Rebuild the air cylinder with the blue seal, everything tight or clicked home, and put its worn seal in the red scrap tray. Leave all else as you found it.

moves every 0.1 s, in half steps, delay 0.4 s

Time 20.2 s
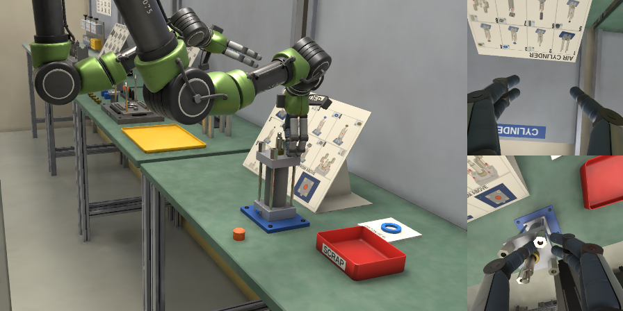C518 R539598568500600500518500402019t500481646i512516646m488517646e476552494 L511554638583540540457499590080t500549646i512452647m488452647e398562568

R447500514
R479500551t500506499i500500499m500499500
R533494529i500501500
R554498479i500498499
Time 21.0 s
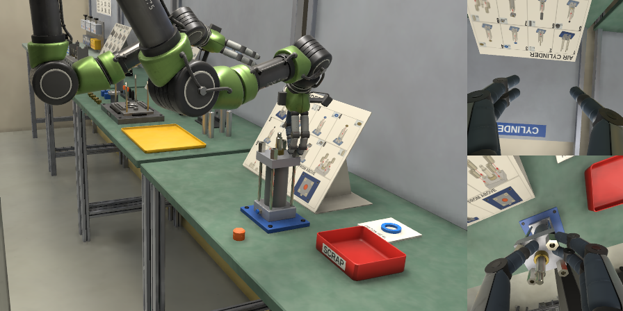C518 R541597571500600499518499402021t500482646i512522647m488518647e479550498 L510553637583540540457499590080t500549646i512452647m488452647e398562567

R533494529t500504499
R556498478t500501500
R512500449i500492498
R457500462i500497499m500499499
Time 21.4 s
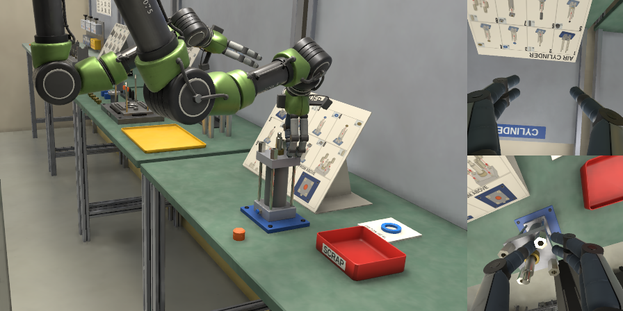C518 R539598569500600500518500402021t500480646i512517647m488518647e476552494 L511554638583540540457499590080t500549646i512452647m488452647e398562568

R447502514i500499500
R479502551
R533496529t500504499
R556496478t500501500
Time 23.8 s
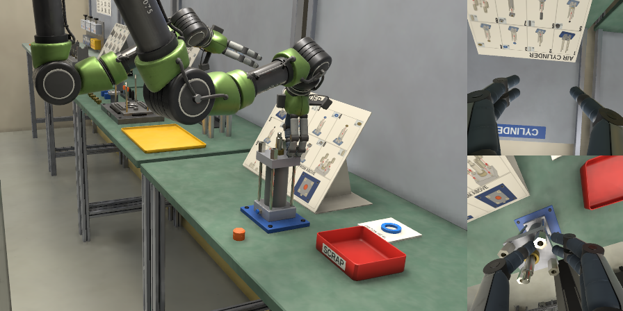C518 R539598568500600500518500402021t500480646i512517646m488518647e476552494 L511554638583540540457499590080t500549646i512452647m488452647e398562568

R447500514i500499500
R475502552t500506498
R508494538
R517498495t500501500i500497499
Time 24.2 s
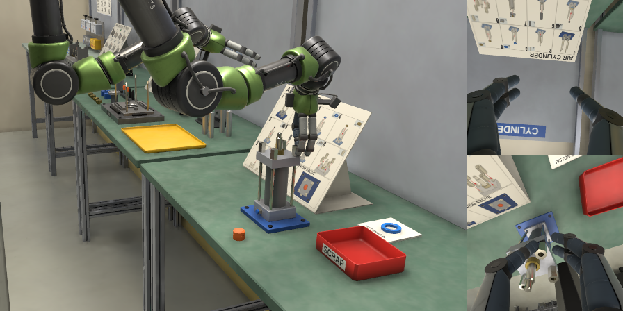C518 R544597567500600500518500402022t500478646i512518647m488518647e480550497 L511554638583540540457499590080t500549646i512452647m488452647e398562568

R513500475i500490497
R506500480i500492498
Ri500498500
hold
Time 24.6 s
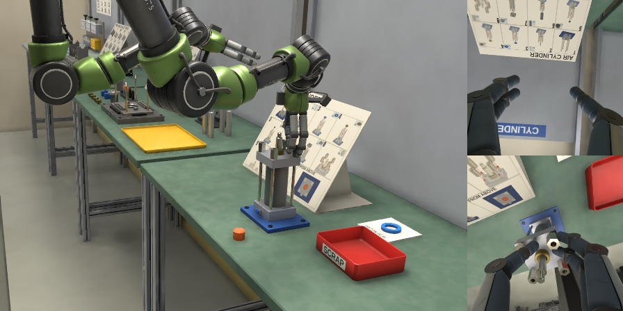C518 R540597572500600499518499402023t500482645i512525649m488518647e478550498 L510553637583540540457499590080t500549646i512452647m488452647e398562567

Ri500501500
Ri500501500
hold
R514500492
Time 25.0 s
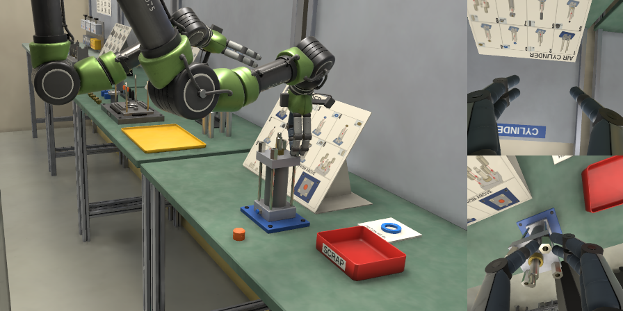C518 R541598569500600500518500402019t500481646i512516646m488518647e478551496 L511554638583540540457499590080t500549646i512452647m488452647e398562568

R538500483502500499500
R522498475
R467498471
R438498499500498500500t500502499
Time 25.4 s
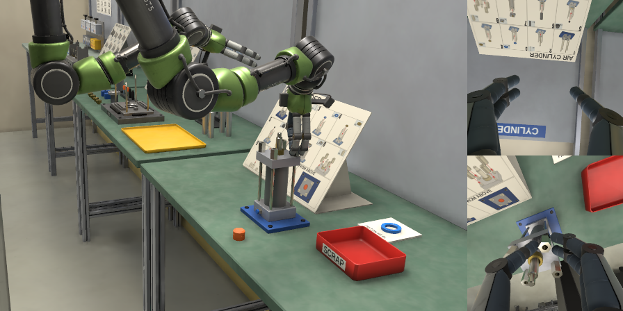C518 R541598569500600500518500402019t500481646i512517646m488518647e478551496 L510554638583540540457499590080t500549646i512452647m488452647e398562568

R456500545t500505498
R507498547t500508497
R554496505t500503499
R540500461t500500501
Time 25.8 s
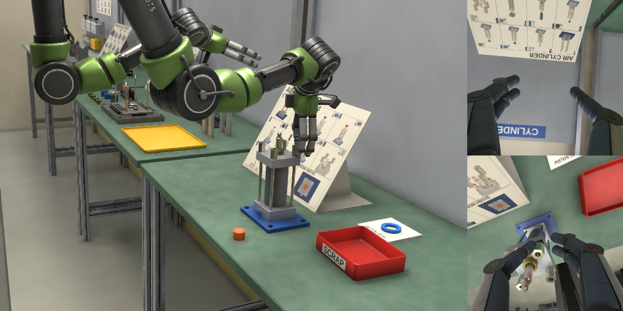C518 R543597566501600501518501402026t500474647i512517647m488518647e479551495 L511554638583540540457499590080t500549646i512452647m488452647e398562568

R480500450t500499501i500496499
R443500485
R458500538i500499500
R507498545t500506498
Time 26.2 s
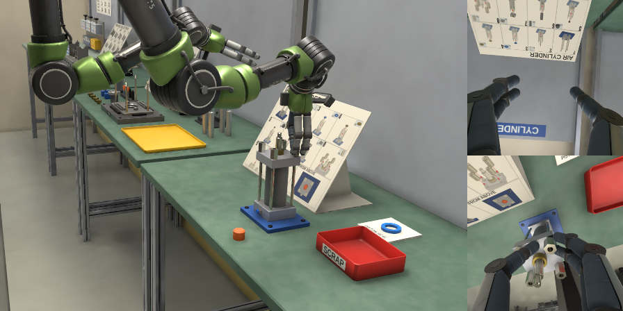C518 R543597570500600500519500402020t500482645i512520647m488519647e480549498 L510553637583540540457499590080t500549646i512452647m488452647e398562567

R554496503
R540500461t500501500
R482500449
R443502485
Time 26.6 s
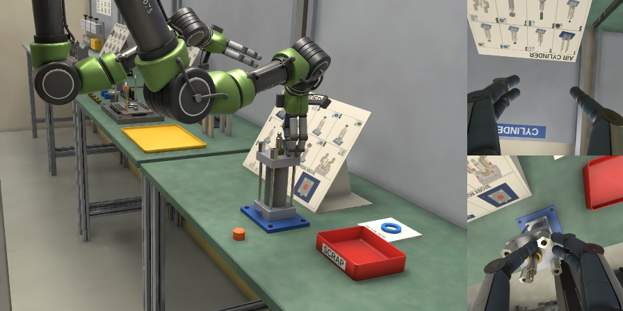C518 R539598570500600500519500402022t500480646i512520647m488518647e476552495 L511554638583540540457499590080t500549646i512452647m488452647e398562568

R457502541
R507498545t500507498
R552494504t500502499
R539498459
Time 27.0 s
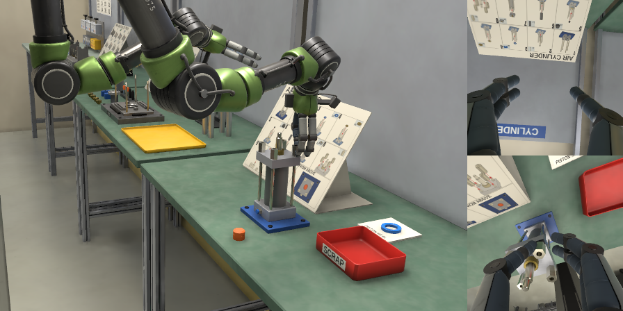C518 R544597567500600501518501402022t500479646i512518647m488518647e479550495 L511554638583540540457499590080t500549646i512452647m488452647e398562568

R482500449
R445502485
R459502540
R507498545t500507499
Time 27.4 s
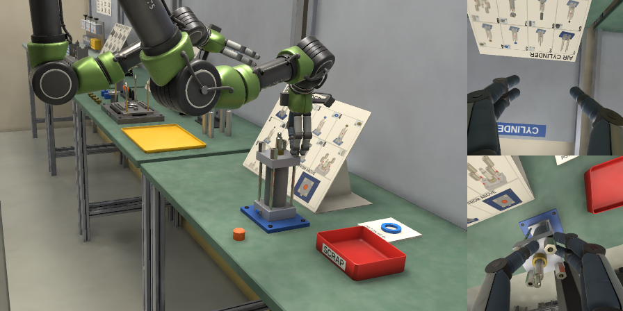C518 R543597570500600500519500402020t500482645i512519647m488519647e480549498 L510553637583540540457499590080t500549646i512452647m488452647e398562567

R552494504t500503500
R537498460t500501500
R480500450t500499500
R445502485t500499500
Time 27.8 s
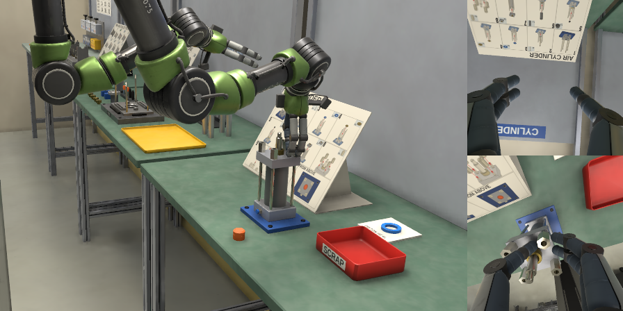C518 R539598570500600500519500402021t500480646i512520647m488518647e476552495 L511554638583540540457499590080t500549646i512452647m488452647e398562568

R459502540
R508496544t500507498
R552494504t500503499
R539498459t500501500
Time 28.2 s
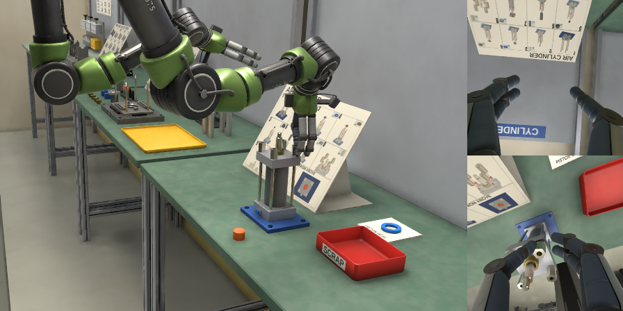C518 R543597567500600501518501402025t500476647i512518647m488518647e479550495 L511554638583540540457499590080t500549646i512452647m488452647e398562568

R480500450
R445502485t500499500
R459502540t500503499
R507498545t500507498
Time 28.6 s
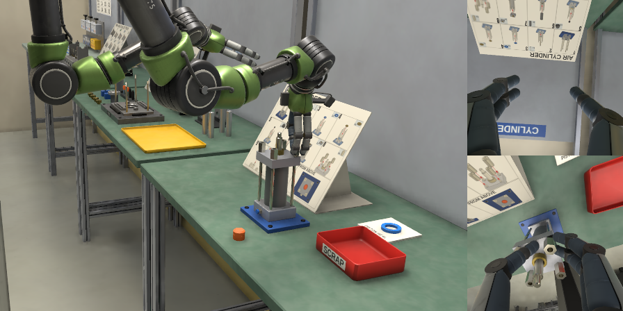C518 R543597570500600500519500402020t500482645i512519647m488519647e480549498 L510553637583540540457499590080t500549646i512452647m488452647e398562567

R552496504t500503500
R537498460t500501500
R479500448i500497499
R443500485t500499500
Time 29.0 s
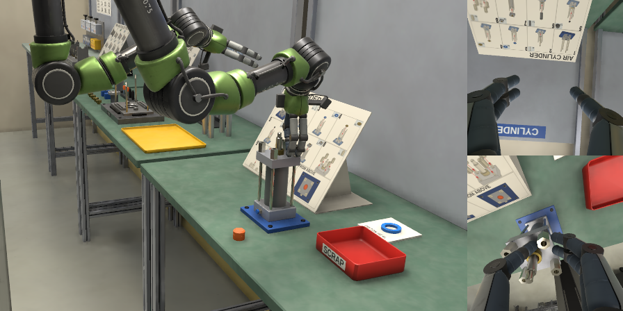C518 R539598570500600500519500402022t500480646i512520647m488518647e476552495 L511554638583540540457499590080t500549646i512452647m488452647e398562568

R459502540
R496498552t500506499
R516496517t500502499
R515500480t500501500
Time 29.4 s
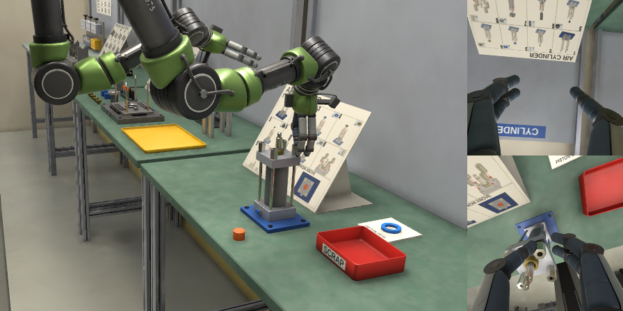C518 R543597567500600501519501402025t500476647i512518647m488518647e479550495 L511554638583540540457499590080t500549646i512452647m488452647e398562568

R508502473i500493498
Ri500497499
Ri500499500
Ri500501500
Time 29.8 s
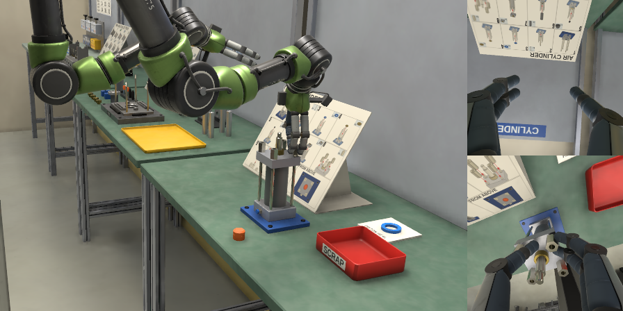C518 R541597571500600500519500402021t500482645i512521647m488518647e479550498 L510554637583540540457499590080t500549646i512452647m488452647e398562567

hold
hold
hold
R504498498
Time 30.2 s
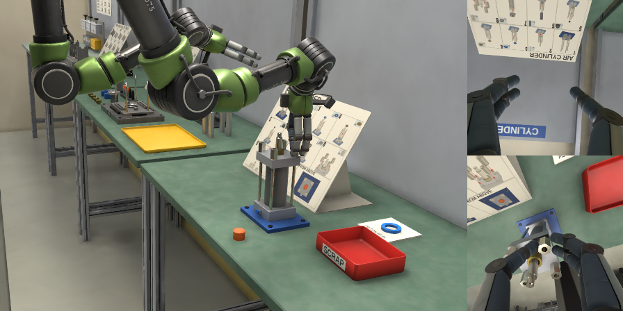C518 R541598569500600500519500402019t500481646i512517646m488518647e478551496 L511554638583540540457499590080t500549646i512452647m488452647e398562568

R525498491
R536496482500502500500
R496496476
R445498480
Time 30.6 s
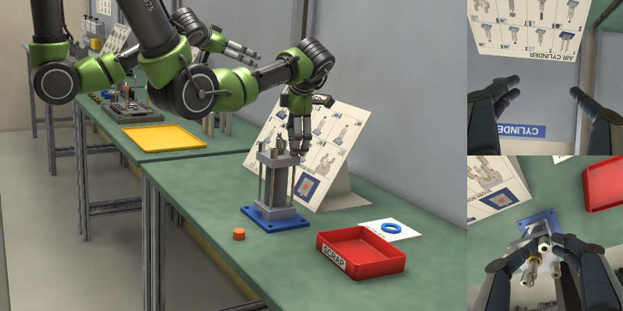C518 R541598569500600500519500402019t500481646i512518646m488518647e478551496 L511554638583540540457499590080t500549646i512452647m488452647e398562568

R444498522
R465502555t500504498
R524494529t500506498
R551496478t500502499
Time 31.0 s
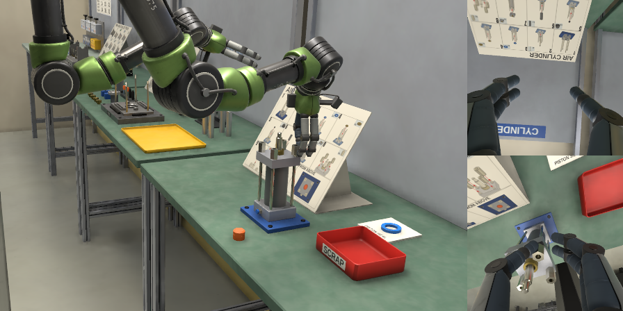C518 R545597566501600501517500402022t500479646i512518646m488518647e480550496 L511554638583540540457499590080t500549646i512452647m488452647e398562568

R511500449i500493499
R462500462t500499501i500497500
R451504513i500499500
R483502551t500506499
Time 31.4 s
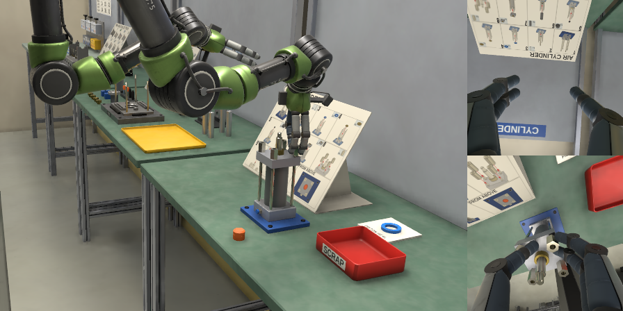C518 R541597571500600500518500402021t500482645i512521647m488518647e479550498 L510553637583540540457499590080t500549646i512452647m488452647e397562567

R533496529
R554496479t500501499
R511500449i500493499
R459498461i500498500
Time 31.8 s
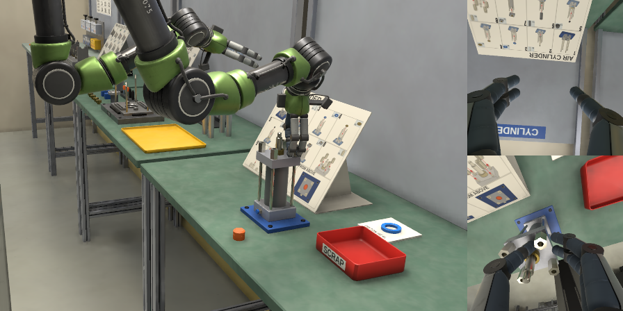C518 R539598568500600500518500402021t500479646i512517647m488518647e476552494 L511554638583540540457499590080t500549646i512452647m488452647e398562568

R449502514
R480502550t500506499
R533496529
R553498477t500501500
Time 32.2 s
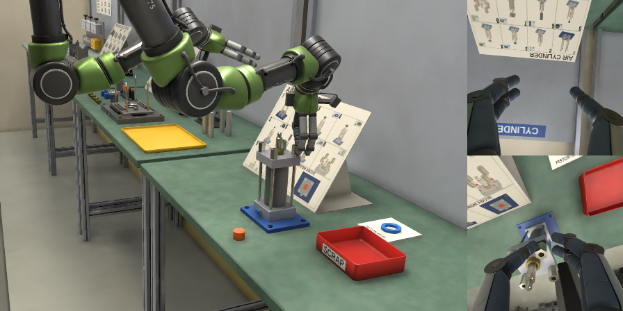C518 R544597567500600501518501402023t500478646i512517647m488518647e480550496 L510554638583540540457499590080t500549646i512452647m488452647e398562568

R511500449i500493498
R459498461i500498499
R449502514
R481502552t500506499
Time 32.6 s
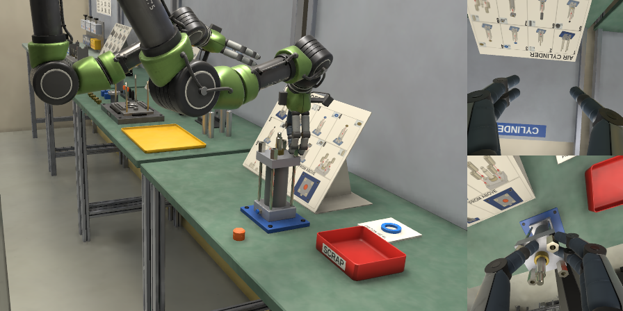C518 R541598571499600500518500402021t500482645i512521648m488518647e479550498 L510553637583540540457499590080t500549646i512452647m488452647e398562567

R533496529t500505499
R554496479t500501499
R511500449i500493499
R459498461t500499500i500498500
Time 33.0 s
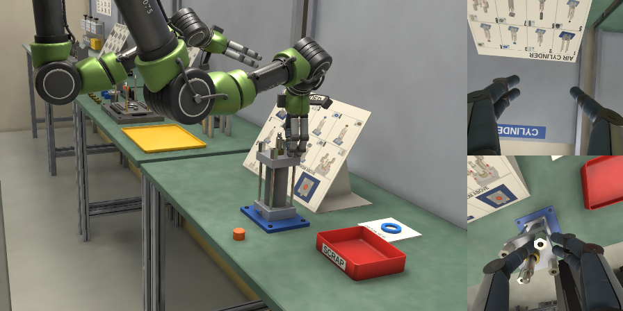C518 R539598568500600500518500402021t500479646i512517646m488518647e476552494 L511554638583540540457499590080t500549646i512452647m488452647e398562568

R449502514
R480502550t500506499
R533496529
R553498477t500501500i500497499
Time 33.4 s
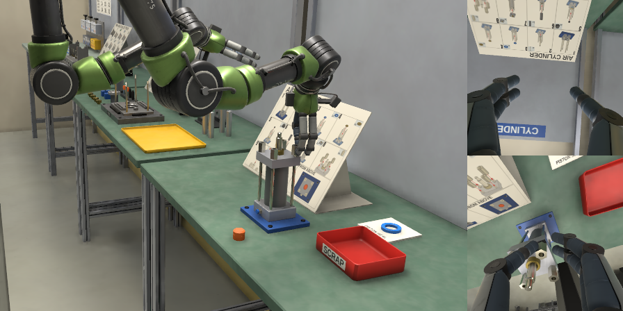C518 R544597567500600501518501402022t500478646i512517647m488518647e480550496 L511554638583540540457499590080t500549646i512452647m488452647e398562568

R511500449i500494498
R459498461
R449502514i500499500
R480502550t500506499
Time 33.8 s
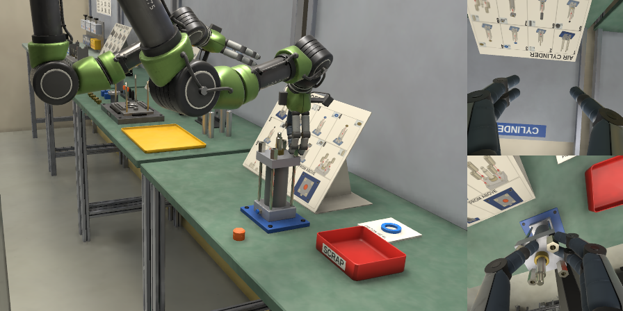C518 R541598571499600500518500402021t500482645i512521648m488518647e479550498 L510553637583540540457499590080t500549646i512452647m488452647e398562567

R533496529t500505499
R554496479t500501499
R511500449i500494498
R459498461t500499500i500498499
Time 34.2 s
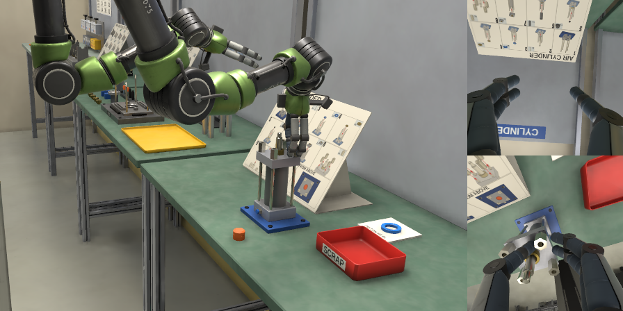C518 R539598568500600500518500402021t500479646i512517647m488518647e476552494 L511554638583540540457499590080t500549646i512452647m488452647e398562568

R449502514
R475502552t500506499
R508496538
R515498495
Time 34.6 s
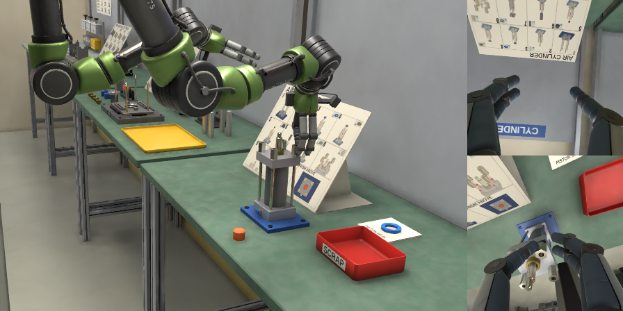C518 R544597567500600501518501402023t500478646i512517647m488518647e480550496 L511554638583540540457499590080t500549646i512452647m488452647e398562568

R512500473t500501500i500490498
Rt500499500i500492498
Rt500499500i500498499
hold
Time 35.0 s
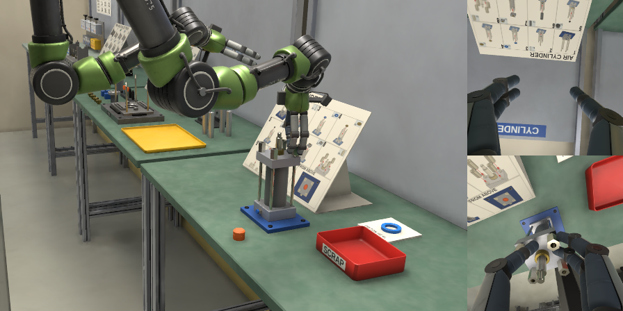C518 R540597572500600500518500402023t500482645i512525648m488518647e478550498 L510553637583540540457499590080t500549646i512452647m488452647e398562567

Ri500501500
Ri500501501
hold
Rt500505500i500496500m500495500
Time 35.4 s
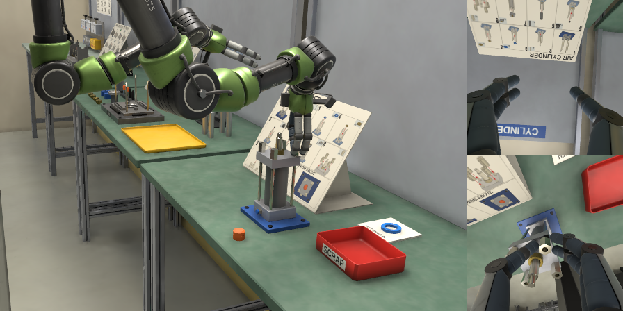C518 R542598569500600500518500402019t500481645i512516646m488518647e478551496 L511554638583540540457499590080t500549646i512452647m488452647e398562568

R497498499i500495500
R497496499500498500500t500505500i500495500m500495500
Rt500499500i500495500m500495500
Ri500495500m500495500
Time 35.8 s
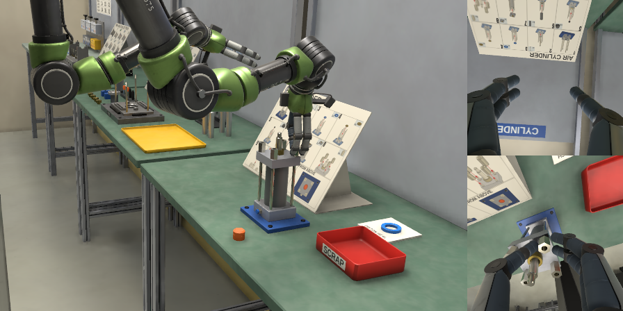C518 R541597569500600500518500402019t500481645i512517647m488518647e478551496 L510554638583540540457499590080t500549646i512452647m488452647e398562568

Ri500495500m500495500
Rt500504499i500499499m500499499
Rt500508497i500498498m500498498
Rt500511496i500496497m500497497
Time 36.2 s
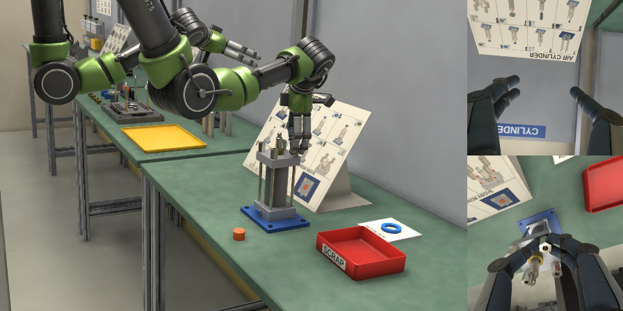C518 R541597569500600500519500402012t500483646i512512647m488512647e478551496 L511554638583540540457499590080t500549646i512452647m488452647e398562568

R497496499i500494498m500495498
R497492497i500494498
R498488496
R498486496
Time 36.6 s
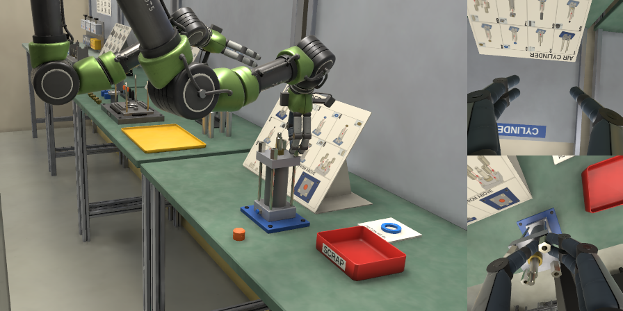C518 R541597569500600500519500402009t500484645i512511646m488510646e478551496 L511554638583540540457499590080t500549646i512452647m488452647e398562568

R498480496m500497499
R498476496
R497478499
R499478498
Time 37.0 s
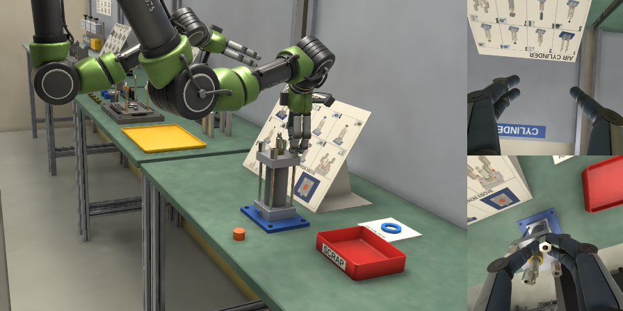C518 R541597569500600500519500402008t500485645i512510646m488509646e478551496 L511554638583540540457499590080t500549646i512452647m488452647e398562568

R499476498
R499480498
hold
Ri500493497m500496498
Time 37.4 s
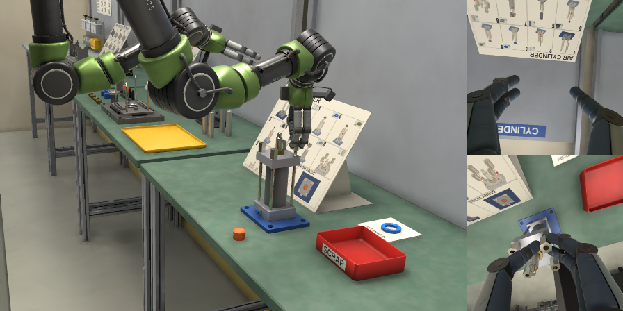C518 R541593569500600500519500402007t500486645i512511646m488509646e479550496 L510554637583540540457499590080t500549646i512452647m488452647e398562568

hold
hold
hold
hold
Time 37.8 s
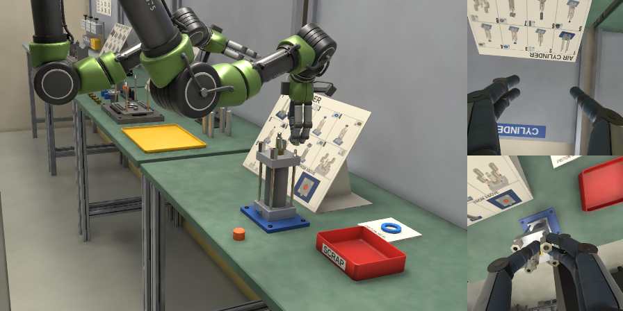C518 R541590569500600500519500402007t500486645i512511646m488509646e479550497 L511554638583540540457499590080t500549646i512452647m488452647e398562568

hold
R498498501
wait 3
R505494472500498500500
R512492442500494500500
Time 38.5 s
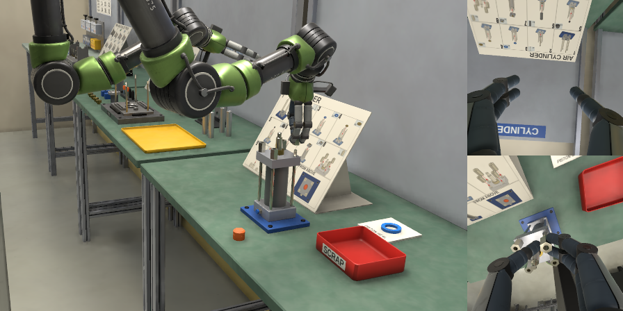C518 R541590569500600500519500402007t500486645i512510646m488509646e479550497 L511554638583540540457499590080t500549646i512452647m488452647e398562568

R519492409500492500500
R521498393500490500500
R516520392500490500500
R508548403500490500500
